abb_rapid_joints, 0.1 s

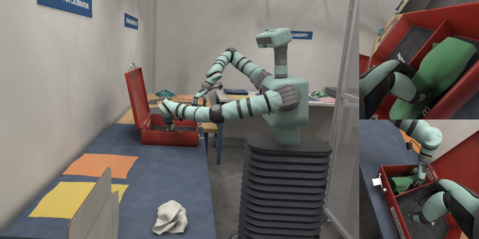R joints 123 73 -110 130 -118 54 -131, 432 -137 176, -8 -4 -100, 89 44 -8, 23, tips 12 21 104, 18 57 105, 3 58 105. L joints 77 11 -42 39 107 -88 -36, 586 -32 31, 1 6 -100, 5 100 6, 17, tips 14 -22 105, 17 -52 104, 4 -52 104. Torso joints 250. Base. Camera 458 1657 528, 5 -97 -23, -100 -6 4
T_ROB_R: MoveAbsJ [122.5,72.8,-110.3,129.9,-118.2,54.0,-131.2], vmax, fine, tool0;
T_ROB_R: g_MoveTo 23.4;
T_ROB_R: Set_thumb [12.4,21.5,104.2];
T_ROB_R: Set_index [17.7,57.2,105.1];
T_ROB_R: Set_middle [3.0,57.9,105.3];
T_ROB_L: MoveAbsJ [76.8,10.7,-41.9,39.4,106.9,-88.5,-35.5], vmax, fine, tool0;
T_ROB_L: g_MoveTo 17.2;
T_ROB_L: Set_thumb [14.4,-22.3,104.8];
T_ROB_L: Set_index [17.1,-52.5,104.3];
T_ROB_L: Set_middle [3.6,-51.8,103.9];
Set_torso [249.7];
Set_base [0.0,0.0,0.0];

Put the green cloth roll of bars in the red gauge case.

T_ROB_R: MoveAbsJ [122.5,72.9,-110.3,129.8,-118.0,54.0,-131.3], vmax, fine, tool0;
T_ROB_R: Set_thumb [12.5,21.2,104.2];
T_ROB_R: Set_index [17.6,57.2,105.1];
T_ROB_L: MoveAbsJ [76.6,10.5,-41.7,39.0,107.0,-88.2,-36.1], vmax, fine, tool0;
T_ROB_L: g_MoveTo 2.0;
T_ROB_L: Set_thumb [16.9,-61.2,85.0];
T_ROB_L: Set_index [16.5,-29.2,93.8];
T_ROB_L: Set_middle [4.0,-41.9,99.1];
Set_base [0.0,-0.2,0.0];
